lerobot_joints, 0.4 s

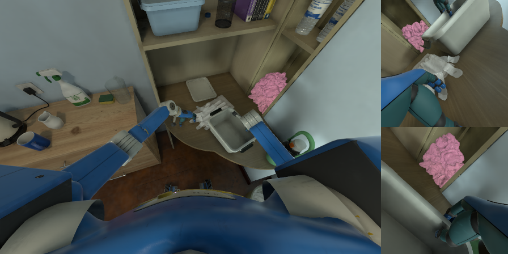R joints -1 35 -15 107 -3 -92 85, 453 -391 90, -1 1 -100, 41 -91 -1, 0, tips 16 39 124, 23 52 124, 5 52 124. L joints 41 6 -38 42 65 -49 -60, 587 -36 14, 0 -1 -100, -28 96 -1, 86, tips 15 3 124, 21 -98 125, 4 -98 125. Torso joints 724. Base. Camera 119 -7 749, 51 -5 -86, -10 -99 0
{"right_j1.pos": -1.3, "right_j2.pos": 34.8, "right_j3.pos": -14.5, "right_j4.pos": 106.7, "right_j5.pos": -3.2, "right_j6.pos": -91.9, "right_j7.pos": 84.6, "right_grip.pos": 0, "right_thumb_x.pos": 16.1, "right_thumb_y.pos": 38.9, "right_thumb_z.pos": 123.8, "right_index_x.pos": 22.9, "right_index_y.pos": 51.6, "right_index_z.pos": 124.2, "right_middle_x.pos": 4.8, "right_middle_y.pos": 51.6, "right_middle_z.pos": 123.9, "left_j1.pos": 41.2, "left_j2.pos": 5.6, "left_j3.pos": -37.8, "left_j4.pos": 42.2, "left_j5.pos": 65.1, "left_j6.pos": -48.9, "left_j7.pos": -60.2, "left_grip.pos": 90, "left_thumb_x.pos": 15.3, "left_thumb_y.pos": 3.5, "left_thumb_z.pos": 124.2, "left_index_x.pos": 21.2, "left_index_y.pos": -97.5, "left_index_z.pos": 125.3, "left_middle_x.pos": 4.2, "left_middle_y.pos": -97.6, "left_middle_z.pos": 125.2, "t1.pos": 724.5, "forward.pos": 0.0, "left.pos": 0.0, "turn_left.pos": 0.0}

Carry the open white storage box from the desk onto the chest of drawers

{"right_j1.pos": -1.7, "right_j2.pos": 37.0, "right_j3.pos": -13.5, "right_j4.pos": 106.0, "right_j5.pos": -1.5, "right_j6.pos": -90.1, "right_j7.pos": 84.1, "right_grip.pos": 0, "right_thumb_x.pos": 19.3, "right_thumb_y.pos": 67.0, "right_thumb_z.pos": 110.1, "right_index_x.pos": 19.9, "right_index_y.pos": 35.3, "right_index_z.pos": 117.1, "right_middle_x.pos": 4.4, "right_middle_y.pos": 45.3, "right_middle_z.pos": 119.7, "left_j1.pos": 41.7, "left_j2.pos": 5.1, "left_j3.pos": -37.9, "left_j4.pos": 40.8, "left_j5.pos": 65.1, "left_j6.pos": -48.9, "left_j7.pos": -60.6, "left_grip.pos": 91, "left_thumb_x.pos": 15.3, "left_thumb_y.pos": 3.6, "left_thumb_z.pos": 124.2, "left_index_x.pos": 21.1, "left_index_y.pos": -96.9, "left_index_z.pos": 124.9, "left_middle_x.pos": 4.2, "left_middle_y.pos": -99.6, "left_middle_z.pos": 125.7, "t1.pos": 724.9, "forward.pos": 0.0, "left.pos": 0.0, "turn_left.pos": 0.0}
